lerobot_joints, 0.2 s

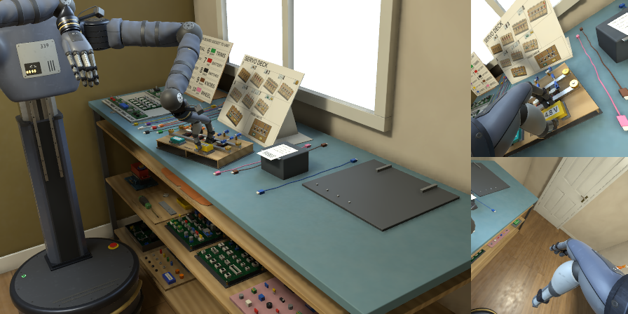R joints 113 8 -86 108 78 -96 99, 435 73 1168, 0 0 -100, 100 0 0, 96, tips 15 -12 123, 21 106 124, 4 106 125, -13 107 122, -28 104 102. L joints 87 59 -118 103 65 -98 160, 433 436 866, 1 6 -100, 34 -94 -5, 27, tips 14 -26 124, 24 -67 126, 6 -68 125, -11 -43 56, -22 -42 51. Torso joints 727. Base. Camera 1962 -317 1544, -80 46 -40, 52 86 -5
{"right_j1.pos": 113.1, "right_j2.pos": 7.8, "right_j3.pos": -86.0, "right_j4.pos": 108.3, "right_j5.pos": 77.6, "right_j6.pos": -96.2, "right_j7.pos": 99.4, "right_grip.pos": 100, "right_thumb_x.pos": 14.9, "right_thumb_y.pos": -12.1, "right_thumb_z.pos": 123.1, "right_index_x.pos": 21.1, "right_index_y.pos": 105.7, "right_index_z.pos": 124.2, "right_middle_x.pos": 3.9, "right_middle_y.pos": 106.3, "right_middle_z.pos": 125.3, "right_ring_x.pos": -12.6, "right_ring_y.pos": 106.7, "right_ring_z.pos": 121.6, "right_little_x.pos": -28.2, "right_little_y.pos": 104.4, "right_little_z.pos": 102.2, "left_j1.pos": 87.3, "left_j2.pos": 59.5, "left_j3.pos": -118.2, "left_j4.pos": 102.8, "left_j5.pos": 64.5, "left_j6.pos": -97.6, "left_j7.pos": 159.7, "left_grip.pos": 28, "left_thumb_x.pos": 14.1, "left_thumb_y.pos": -25.7, "left_thumb_z.pos": 124.3, "left_index_x.pos": 23.9, "left_index_y.pos": -66.6, "left_index_z.pos": 125.7, "left_middle_x.pos": 6.2, "left_middle_y.pos": -67.9, "left_middle_z.pos": 124.7, "left_ring_x.pos": -10.5, "left_ring_y.pos": -43.0, "left_ring_z.pos": 56.0, "left_little_x.pos": -22.1, "left_little_y.pos": -42.1, "left_little_z.pos": 50.7, "t1.pos": 727.1, "forward.pos": 0.0, "left.pos": 0.0, "turn_left.pos": 0.0}

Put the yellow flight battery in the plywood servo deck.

{"right_j1.pos": 113.1, "right_j2.pos": 7.8, "right_j3.pos": -86.0, "right_j4.pos": 108.3, "right_j5.pos": 77.6, "right_j6.pos": -96.2, "right_j7.pos": 99.4, "right_grip.pos": 100, "right_thumb_x.pos": 14.9, "right_thumb_y.pos": -12.0, "right_thumb_z.pos": 123.1, "right_index_x.pos": 21.1, "right_index_y.pos": 105.6, "right_index_z.pos": 124.3, "right_middle_x.pos": 3.9, "right_middle_y.pos": 106.3, "right_middle_z.pos": 125.3, "right_ring_x.pos": -12.6, "right_ring_y.pos": 106.7, "right_ring_z.pos": 121.6, "right_little_x.pos": -28.2, "right_little_y.pos": 104.3, "right_little_z.pos": 102.2, "left_j1.pos": 86.6, "left_j2.pos": 59.3, "left_j3.pos": -118.2, "left_j4.pos": 102.3, "left_j5.pos": 64.1, "left_j6.pos": -96.9, "left_j7.pos": 160.1, "left_grip.pos": 12, "left_thumb_x.pos": 15.0, "left_thumb_y.pos": -37.2, "left_thumb_z.pos": 122.0, "left_index_x.pos": 22.8, "left_index_y.pos": -59.9, "left_index_z.pos": 124.5, "left_middle_x.pos": 6.5, "left_middle_y.pos": -63.0, "left_middle_z.pos": 123.1, "left_ring_x.pos": -10.3, "left_ring_y.pos": -42.8, "left_ring_z.pos": 55.9, "left_little_x.pos": -21.5, "left_little_y.pos": -41.3, "left_little_z.pos": 51.4, "t1.pos": 727.1, "forward.pos": 0.0, "left.pos": 0.0, "turn_left.pos": 0.0}
